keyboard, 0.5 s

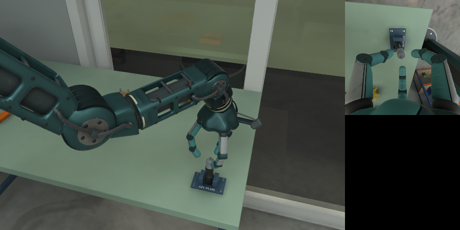R 80 597 579, -14 98 -14, -69 -20 -69, 47, tips 0 -33 152, 27 16 152, -27 16 153. Base. Camera 708, -2 62 78, 100 3 0

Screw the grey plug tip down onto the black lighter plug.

> a40 r64 s26 q8 x2
